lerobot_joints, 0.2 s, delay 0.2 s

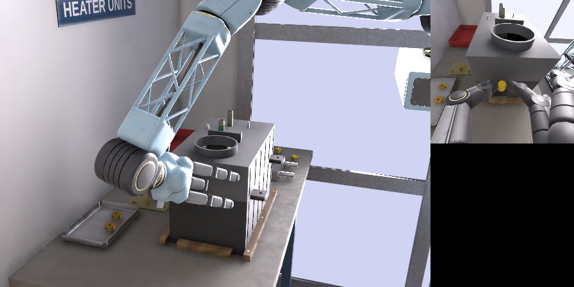R joints -32 78 26 66 -54 103 -105, 613 342 199, -8 -87 -49, -100 7 3, 12, tips 0 -20 173, 30 104 172, 0 16 177, -30 100 174. Torso joints 656. Base. Camera 276 1221 651, 28 -89 -35, -95 -30 2
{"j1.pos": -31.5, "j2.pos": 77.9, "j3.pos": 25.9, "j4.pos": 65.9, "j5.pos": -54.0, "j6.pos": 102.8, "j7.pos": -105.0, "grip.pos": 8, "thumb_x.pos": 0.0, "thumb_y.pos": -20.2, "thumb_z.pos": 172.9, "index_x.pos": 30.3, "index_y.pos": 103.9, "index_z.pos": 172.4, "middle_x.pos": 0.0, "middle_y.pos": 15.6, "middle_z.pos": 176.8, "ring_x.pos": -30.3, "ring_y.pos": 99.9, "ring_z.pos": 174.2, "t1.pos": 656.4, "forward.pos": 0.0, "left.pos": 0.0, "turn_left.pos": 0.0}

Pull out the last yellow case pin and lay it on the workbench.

{"j1.pos": -31.5, "j2.pos": 77.2, "j3.pos": 26.0, "j4.pos": 66.3, "j5.pos": -53.8, "j6.pos": 103.1, "j7.pos": -105.1, "grip.pos": 0, "thumb_x.pos": 0.0, "thumb_y.pos": -15.0, "thumb_z.pos": 172.6, "index_x.pos": 30.3, "index_y.pos": 100.5, "index_z.pos": 174.1, "middle_x.pos": 0.0, "middle_y.pos": -0.4, "middle_z.pos": 171.0, "ring_x.pos": -30.3, "ring_y.pos": 94.2, "ring_z.pos": 177.2, "t1.pos": 656.6, "forward.pos": 0.1, "left.pos": 0.0, "turn_left.pos": 0.0}
